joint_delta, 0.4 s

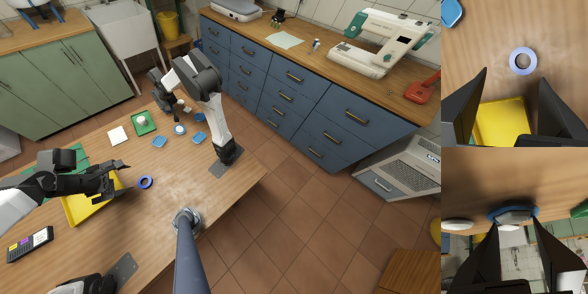R joints -2 19 112 7 95 6, 520 -322 886, 66 -10 -74, 16 99 1, 50. L joints 37 -6 121 45 72 95, 257 35 966, 6 -43 -90, -81 50 -29, 75. Camera -116 -51 1489, 33 -38 -86, -75 -66 0

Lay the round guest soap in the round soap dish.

R459470454582456445513
